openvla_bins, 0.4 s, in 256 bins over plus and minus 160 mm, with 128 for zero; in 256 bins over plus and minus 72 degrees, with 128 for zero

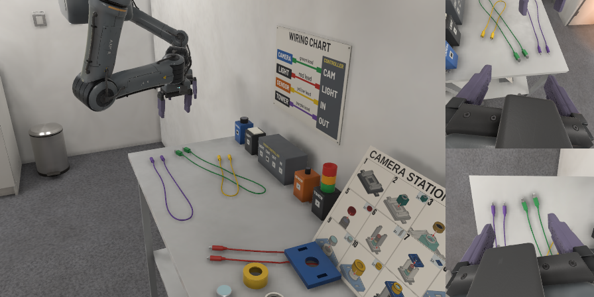R -177 -138 1487, -11 81 57, 84 -23 49, 94. L -167 -220 1678, 10 86 -51, -99 6 -10, 94. Base. Camera 685, -1 -91 -42

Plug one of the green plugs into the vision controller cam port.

128 128 128 128 128 128 255 128 128 128 128 128 128 255 174 142 130
